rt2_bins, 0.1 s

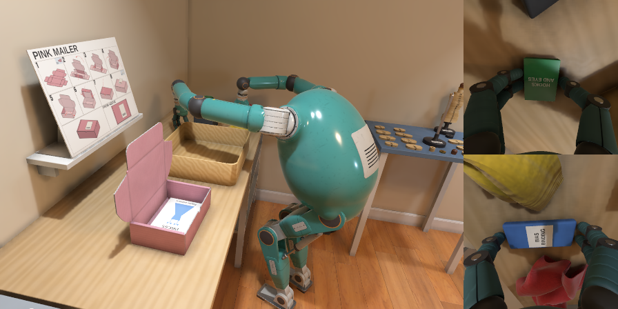R 560 -180 16, 5 -10 -99, 91 41 1, 116, tips 0 -67 145, 12 66 147, -12 65 147. L 684 160 18, 1 -11 -99, -99 12 -2, 57, tips 0 38 146, 12 -36 147, -12 -36 147. Base. Camera -465 1202 635, 55 -71 -44, -77 -64 7

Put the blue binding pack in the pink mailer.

0 128 128 128 128 128 128 38 128 128 128 128 127 128 128 125 128 128 128 128 128 128 128 161 128 126 128 128 130 128 128 130 128 128 128 128
